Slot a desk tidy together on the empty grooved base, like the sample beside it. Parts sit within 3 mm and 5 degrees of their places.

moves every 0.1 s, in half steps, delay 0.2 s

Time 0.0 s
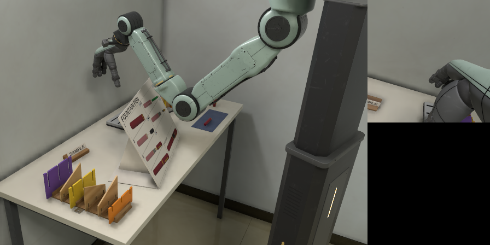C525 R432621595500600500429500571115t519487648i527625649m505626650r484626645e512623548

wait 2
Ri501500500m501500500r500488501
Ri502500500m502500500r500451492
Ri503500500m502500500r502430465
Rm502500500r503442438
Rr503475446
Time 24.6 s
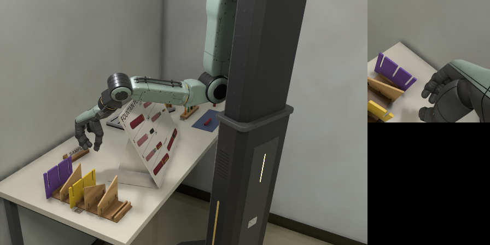C525 R428662530504600500410503543018t520537649i531575650m508575650r486549580e529611561

R495516423500500506500
R496520450499498504500
R498520474
R500514490
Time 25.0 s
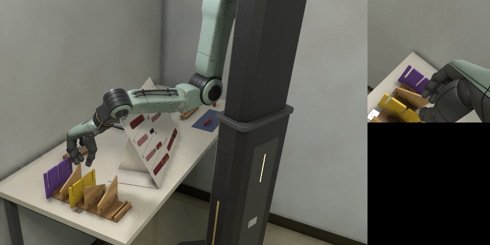C525 R426664510498600502409498542018t520537649i531575650m508575650r486549580e523611555

hold
R500500500
R500500502500500502500
hold
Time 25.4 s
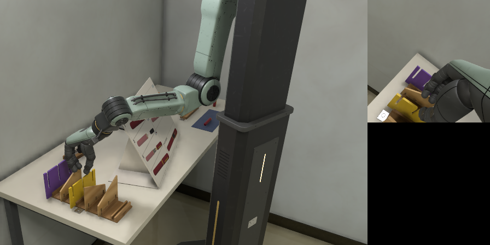C525 R426667508498600501409498542018t520537649i531575650m508575650r486549580e522611555

R500500500500500500500
hold
R500508500
R500520500
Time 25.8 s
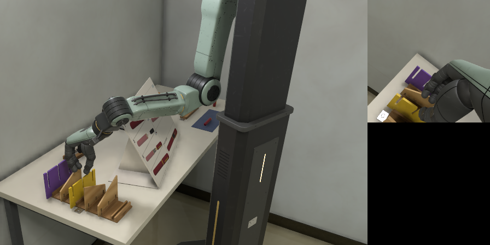C525 R426667508497600501409497542018t520537649i531575650m508575650r486549580e522611555

R500534500
R500542500
R502538500
R502526500
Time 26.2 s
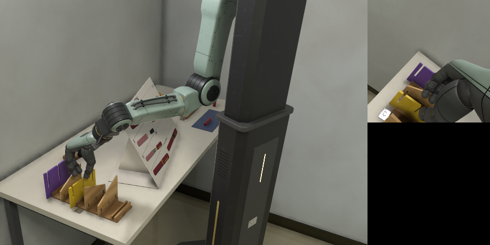C525 R426673508497600501409497542018t520537649i531575650m508575650r486549580e522611554

R500512500
R500504502
hold
hold
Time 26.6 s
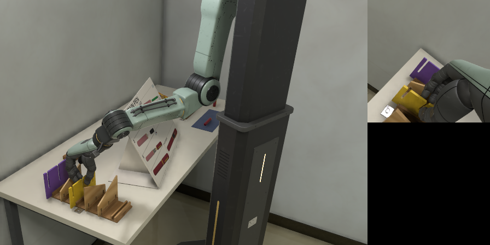C525 R426677508497600501409497542018t520537649i531575650m508575650r486549580e522611554

Rt500501500i500499500m500498500
Rt500504500i500495500m500495500
Rt500505500i500495500m500494500
Rt500505500i500494500m500494500
Rt500505500i500494500m500494500
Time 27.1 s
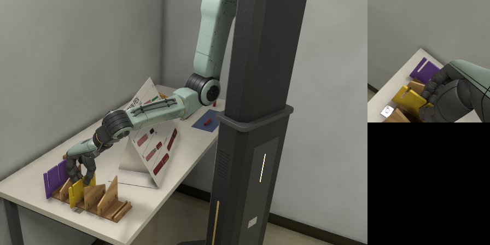C525 R426677508497600501409497542011t520540649i531571650m508570650r486549580e522611554

Rt500504500i500494500m500494500
Rt500505500i500494500
Rt500504498i499498499m500497498
Rt501512496i498496498m499495497r500500497
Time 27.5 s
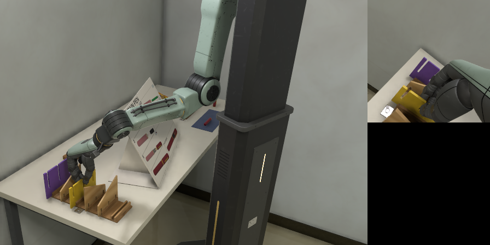C525 R426677508497600501409497542002t520544649i531565651m508565651r486549580e522611554

Rt502518493i498493496m499492495
Rr500500496
R500494500t502518494i498491497m499491496r500500497
R500484500t502517494i498491497r500500497
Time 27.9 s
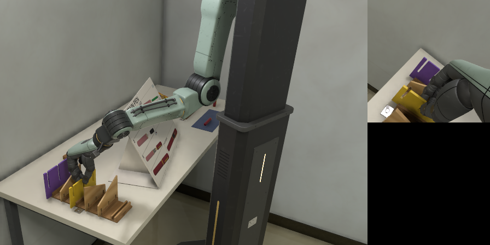C525 R426677508497600501409497542000t520546648i531565650m508564650r486549576e522611554

R500474500r500500497
R500466500r500501497
R500474498
R500490500r500501497
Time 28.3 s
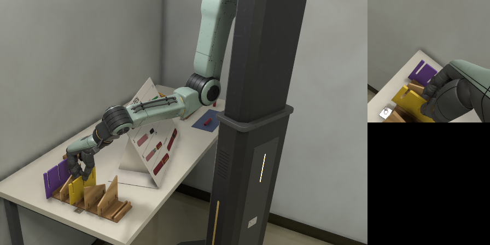C525 R426672508497600501409497542000t520546648i531564650m507564650r486549572e523611555

R500498500
Rr500501497
hold
R502488508
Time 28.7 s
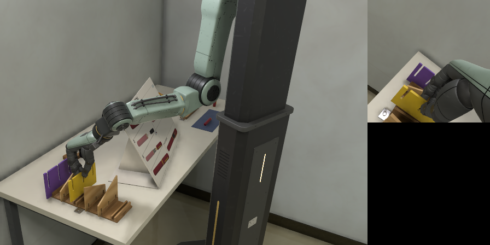C525 R426671508497600501409497542000t520546648i531564650m507564650r486550569e522611555

R502472518501500498500
R506464540503498495500
R508464564504496493500
R511470584506494490500
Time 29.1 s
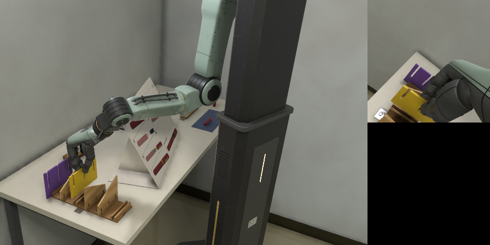C525 R427666512499600502409498541000t520546648i531564650m507564650r486551568e524611557

R513474594507492488500
R515480599507494488500
R512484598508496490500
R508486599508496492500
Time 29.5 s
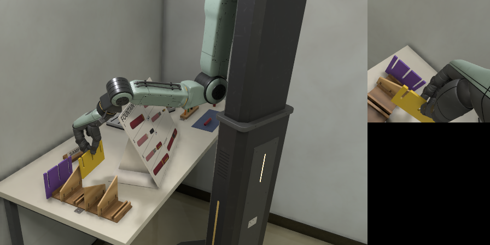C525 R430660533507600507407504537000t520546648i531564650m507564650r486551568e531611562

R502490600508498492500
R501492603509500494500
R501494603509502496500
R501494601509502496500
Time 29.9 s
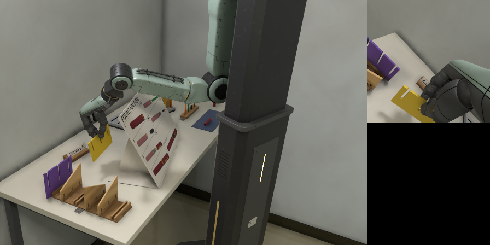C525 R431657558514598512407508535000t520546648i531564650m507564650r486551568e536611563

R502496600509502496500
R502498600510502498500
R502498600510502498500
R502498600510500498500t501517494r500501499
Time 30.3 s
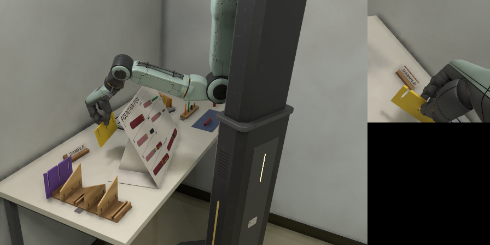C525 R432656578516597517407509537000t520546648i531564650m507564650r486551568e537611562

R501500603510500500500
R503500602510502500500
R502500600510502500500
R502502600510500500500
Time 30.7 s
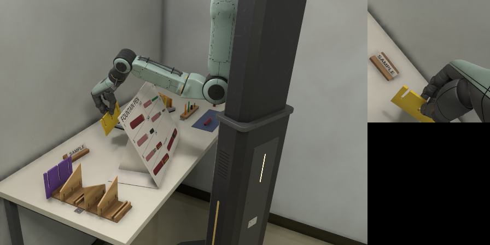C525 R433656601518596523408508538000t519546648i531564650m507564650r486552567e535611561

R505504602510500500500
R503502602511502501500
R504504600511502501500
R504508600511500501500
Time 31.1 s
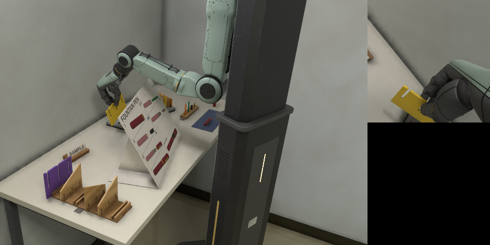C525 R434657624518594529408506539000t519546648i531564650m507564650r486552567e529611563

R504514600511500501500
R502524582509500502500
R500536558507500502500
R500538533
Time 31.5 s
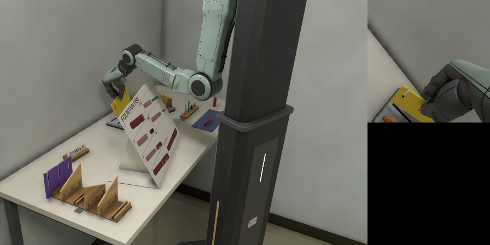C525 R435660645518592534408503539000t519546648i531564650m507564650r486552567e524611567

R499532511
R498518499
hold
hold
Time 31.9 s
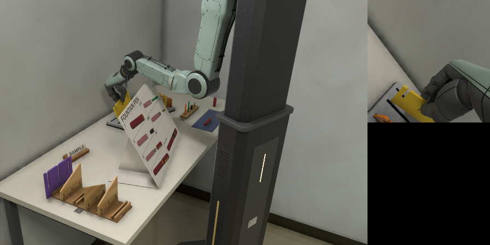C525 R435666650517592536408502539000t519546648i531564650m507564650r486552567e523611569

hold
R500510498
R500518498
R500518500
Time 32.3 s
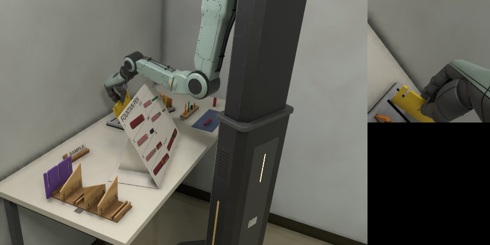C525 R435667650517592536408501539000t519546648i531564650m507564650r486552567e523611569

R500514502496500501500
R507512511485502506500
R511510520474502513500
R512512524468502514500
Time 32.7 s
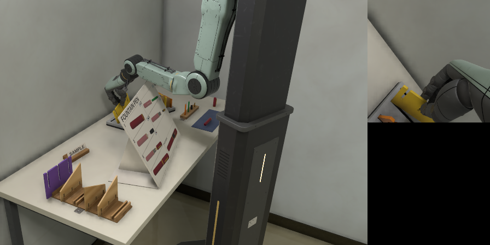C525 R435671650515594531408502540000t519546648i531564650m507564650r486552567e522611570

R513514526468502514500
R513518526468502514500
R512518522472502513500
R508514515481502505500
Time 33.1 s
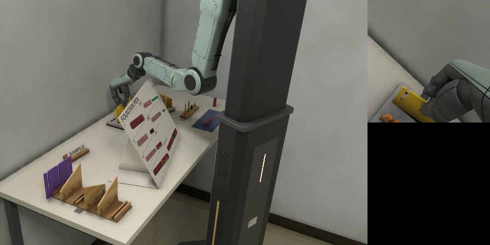C525 R438674655505600508409501541000t519546648i531564650m507564650r486552567e519610576

R506512507490502492500
R504512501495502487500
R502514500495500489500
R500510500
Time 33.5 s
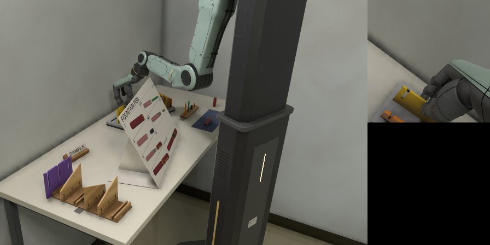C525 R439676657507600498409507541000t519546648i531564650m507564650r486552567e517608582

hold
R501504496500500498500
hold
hold
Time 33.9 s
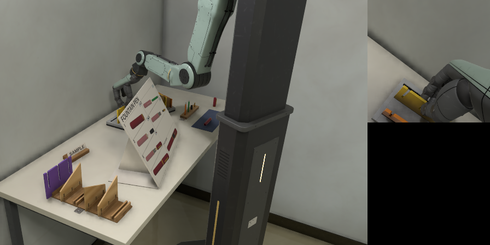C525 R439677657509599497409510541000t519546648i530564650m507564650r486552567e515608583

R500500500500500500500
hold
hold
hold
R500500500
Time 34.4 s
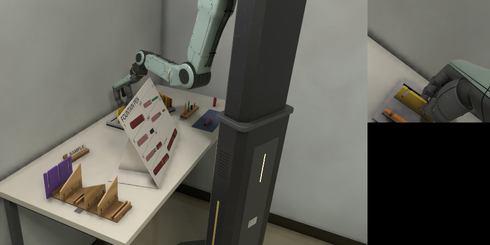C525 R439677657509599496410510541000t519546648i530564650m507564650r486552567e515608583

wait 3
Rt501516495
R500502498t501508498i499496499m500496498
R501504498t500501500i500501500m500501500
R501506496t500500499
Rt500500499i500501500m500501500
Rt500500499i500501500m500501500
Rt501499500i500502500m500501500
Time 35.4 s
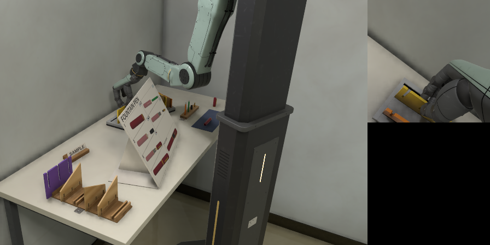C525 R439678656509599497410510541003t518544649i531566650m507566650r486552567e516608583

Rt501495500i500506499m500506499r500499501
Rt501491501i500508500m500509500r500498506
Rt500494500r500497508
Rt500499500r500497508
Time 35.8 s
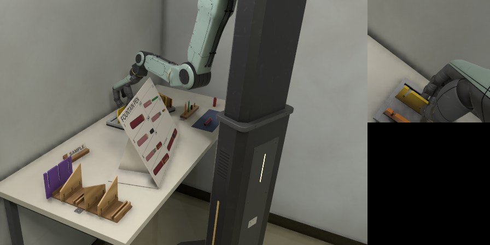C525 R439678656510599496410510541010t519540648i530569650m507569650r486551568e516608583

Rr500499506
Rm501500499r500500504
R500498500
hold
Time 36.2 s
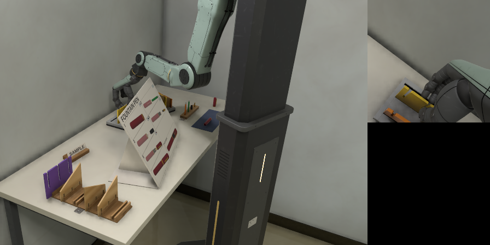C525 R439678656510599496410510541018t519537648i531574650m508575650r486548578e516608583

R500496500r500500501
R500494500
R500488500
R500478500
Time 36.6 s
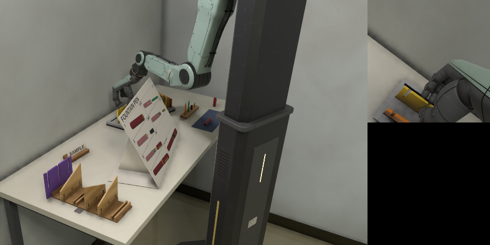C525 R439677656510599496410510541018t519537648i531574650m508575649r486548579e516608582

R498464490
R493454473
R486456446
R480468419500500502500
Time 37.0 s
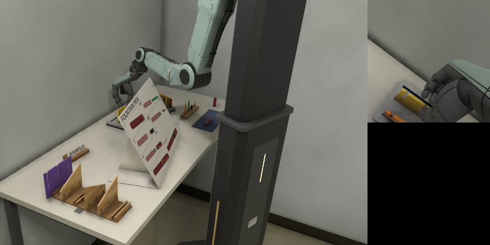C525 R439671655509599497410510541018t519537648i531574650m508575649r486548580e517609580

R475480401
R472488396500500502500
R472492398
R474492397499500504500
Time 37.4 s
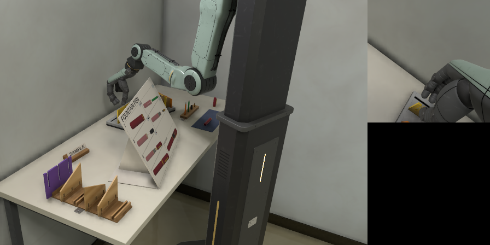C525 R434664636508600498409509542018t519537648i531574650m508575649r486548580e522611570

R475492399
R474494397499500504500
R472492398
R472494398500500502500
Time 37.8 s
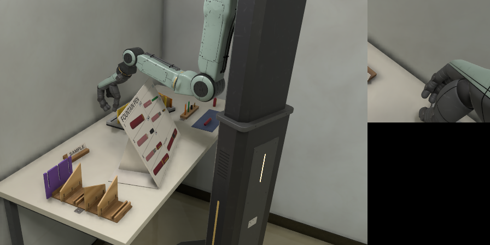C525 R428662614506600498409506542018t519537648i531574650m508575649r486548580e529611563

R473492400500500502500
R475494399499498504500
R473492400
R472492398499500502500
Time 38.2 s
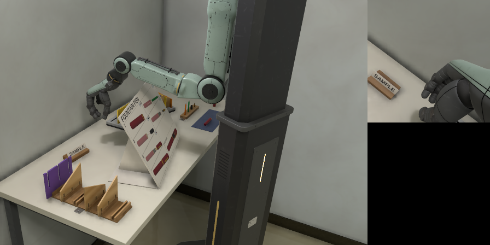C525 R422661591504600500409504542018t519537648i531574650m508575649r486548580e533611562

R472492398499500502500
R473494400499500502500
R473494400501500504500
R475494399
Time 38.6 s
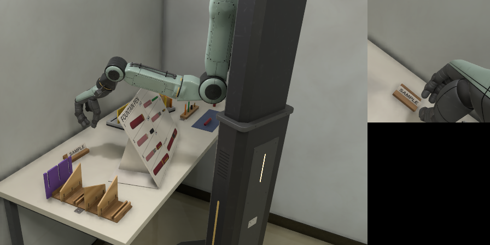C525 R416659568502600500409502542018t519537648i531574650m508575649r486548580e529611562

R474494397499500502500
R472494398499500502500
R472496398499498502500
R473498400499498502500
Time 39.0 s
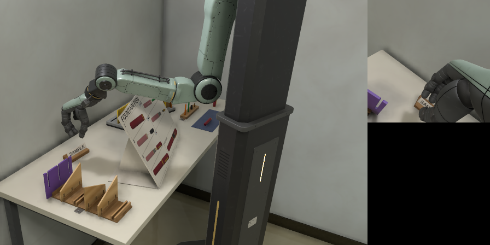C525 R410658545500600501409499543018t519537648i531574650m508575649r486548580e521611559

R477504409500500502500
R481512424500500502500
R487518450499500502500
R493520473
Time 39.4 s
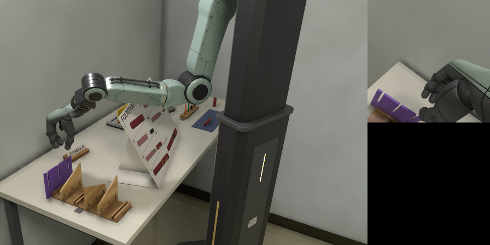C525 R405658524498600502409497542018t519537648i531574650m508575649r486548580e511609552

R498514490
R500504498
R500500500
hold
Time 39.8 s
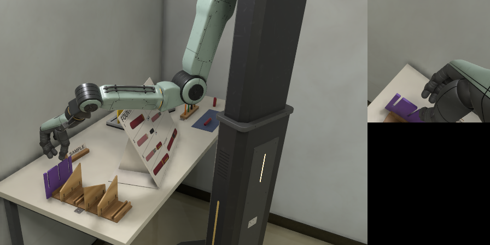C525 R403662518497600502409497542018t519537648i531574650m508575649r486548580e510608550

hold
R500508502
R500520502
R500532502
R500540500
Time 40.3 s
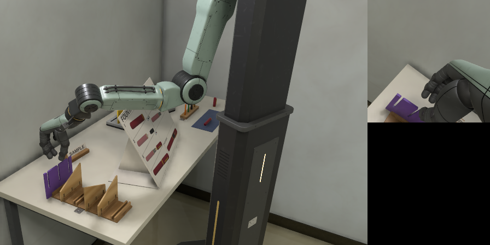C525 R403663518497600501409497542018t519537648i531574650m508575649r486548580e510608551

R502538500
R501526498
R500514500
hold
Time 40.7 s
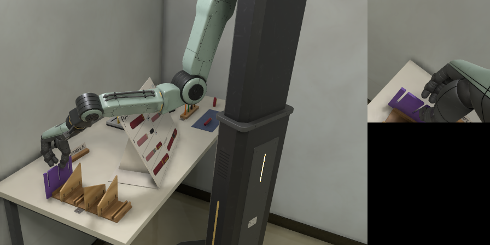C525 R403671518497600501409497542018t519537648i531574650m508575649r486548580e510608550

hold
R500500500
Ri500499500
Rt500503500i500496500m500497500
Rt500504500i500494500m500496500
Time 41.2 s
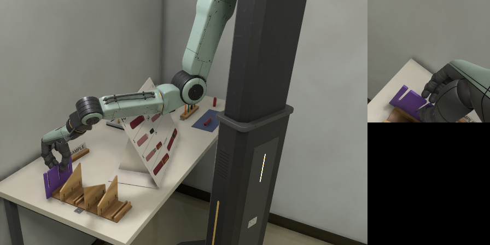C525 R403672519497600501409497542018t519537648i531574650m508575649r486548580e510608550

Rt500504500i500494499m500496500
Rt500504500i500494499m500496500
Rt500504500i500495500m500496500
Rt500504500m500495500
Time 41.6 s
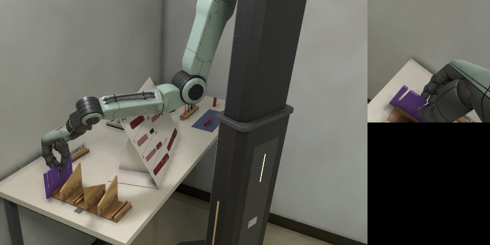C525 R403672518497600501409497542007t519542649i531567650m508570650r486548580e510608550

Rt500504500m500495500
Rt500499500i500501500m500495500
Rt500504499i499497499m500499500
Rt501511497i499494498m499497498r500500498
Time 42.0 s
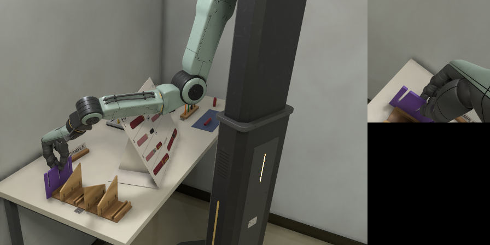C525 R403672518497600501409497542002t519544649i531565650m509565650r486548580e510608550

Rt502518494i498491497m499495496r500500496
Rt502518493i498491496m499493496
R500494500i498490496m499492496r500500496
R502486500t502517494r500500497
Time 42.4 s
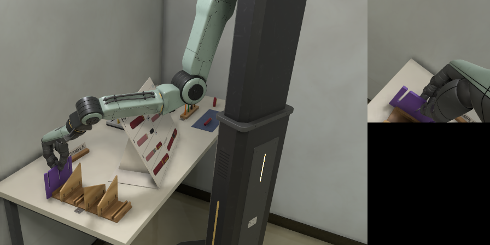C525 R403672518497600501409497542000t519546648i531564650m508565649r486548576e510608550

R502476500r500500497
R500468500r500501497
R498472500
R500486500r500501497
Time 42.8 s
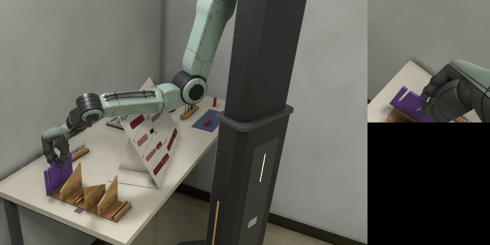C525 R403667518497600501409497542000t519546648i531564650m508565649r486549572e510608551

hold
Rr500501497
hold
R500490508
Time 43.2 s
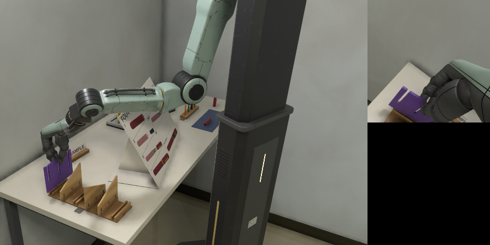C525 R403666518497600501409497542000t519546648i531564650m508565649r486550569e510608551

R501476520502500500500r500502499
R503470545503500497500
R505472569505498495500
R508480589505500495500
